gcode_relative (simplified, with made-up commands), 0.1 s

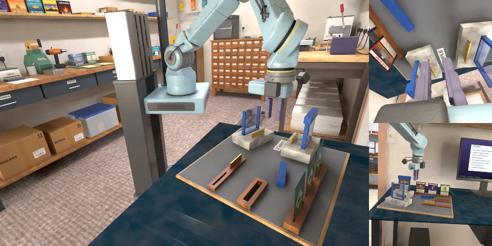R 412 -461 144, 2 -2 -100, -77 63 -2, 17. Base. Camera 281 -1010 359, -20 90 -40, 98 18 -7

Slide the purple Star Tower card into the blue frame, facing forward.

G91 G1 X7.8 Y-20.5 Z-1.5 A-0.2 B-0.3 C1.3 S17.2
